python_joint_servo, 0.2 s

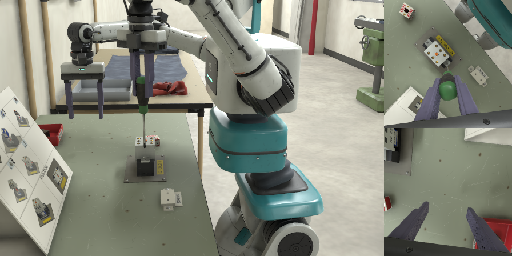R joints 107 39 -100 86 -77 91 -42, 514 -214 128, 0 0 -100, 100 -3 0, 82. L joints 143 11 -109 100 141 -81 129, 331 2 251, 0 2 -100, -82 58 1, 29. Torso joints 319. Base. Camera 332 1204 538, -11 -94 -31, -99 11 1
right.servo_j([1.866, 0.672, -1.749, 1.505, -1.340, 1.596, -0.727])
right.gripper.move(0.082)
left.servo_j([2.498, 0.196, -1.897, 1.738, 2.461, -1.410, 2.255])
left.gripper.move(0.029)
torso.move(0.319)
base.move(0.000, 0.000, 0.000)

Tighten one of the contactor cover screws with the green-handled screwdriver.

right.servo_j([1.867, 0.673, -1.748, 1.508, -1.340, 1.595, -0.724])
left.servo_j([2.474, 0.183, -1.907, 1.769, 2.436, -1.358, 2.280])
left.gripper.move(0.019)
